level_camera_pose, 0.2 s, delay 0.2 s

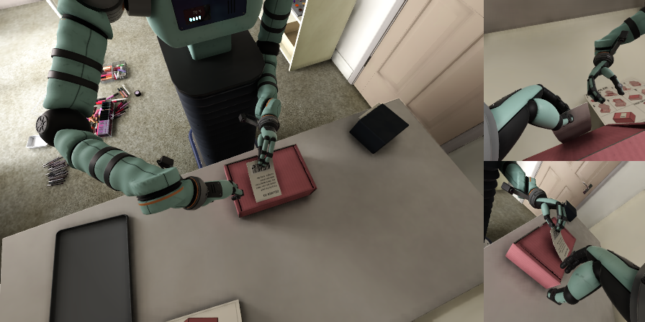R -48 539 140, 0 100 0, 97 0 23, 42, tips 13 12 104, 18 67 105, 4 67 105. L 54 557 242, -25 36 -90, -24 87 42, 0, tips 13 -37 103, 17 -45 105, 4 -45 105. Base. Camera 1473, 0 91 40, 100 0 0
R488635285500600500597500523042t500500500i500500500m500500500 L513639311475536410476587542000t500500500i500500500m500500500 B500500500

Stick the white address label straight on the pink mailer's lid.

L513643313475536410476587542000t501485493i499513494m500507496
